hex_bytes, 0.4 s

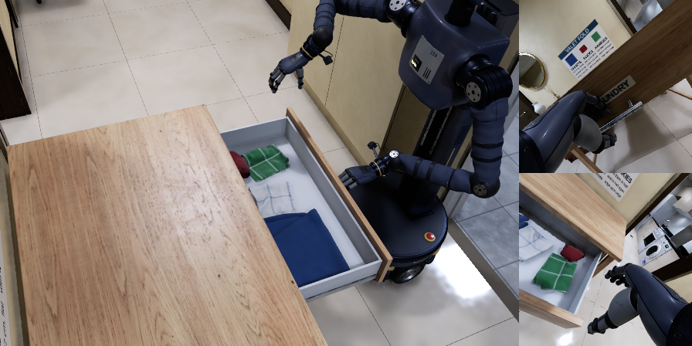R 176 1158 1477, -6 100 -2, -94 -7 -33, 90, tips 15 -6 125, 21 99 125, 4 99 125, -12 100 122, -27 98 106. L 380 1381 1188, -53 82 -22, 76 57 31, 36, tips 15 -21 124, 21 -72 125, 4 -72 125, -12 -73 122, -28 -75 109. Base. Camera 2046, 5 74 67, 100 -6 0

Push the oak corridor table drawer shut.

8008008008008008000FA8008008008008008008008008008008008008008008008028058388008008009DD8008008008008008008017E5808800800800800800800800800800
